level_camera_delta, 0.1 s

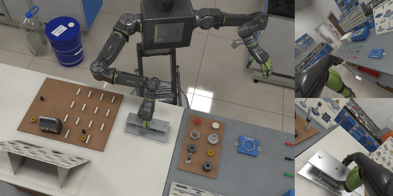R 29 1415 799, -3 100 1, -28 0 -96, 51, tips 15 12 125, 24 79 125, 7 79 126, -10 42 56, -22 42 51. L 594 1240 1010, 16 97 -20, -59 26 76, 96, tips 15 12 123, 21 -106 124, 4 -106 125, -13 -107 122, -28 -104 102. Base. Camera 1510, 1 83 56, 100 -2 0

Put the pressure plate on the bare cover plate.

R500499500500500500485t503543487i498477495m499477492r500500500l501500500 L500500500 B500500500
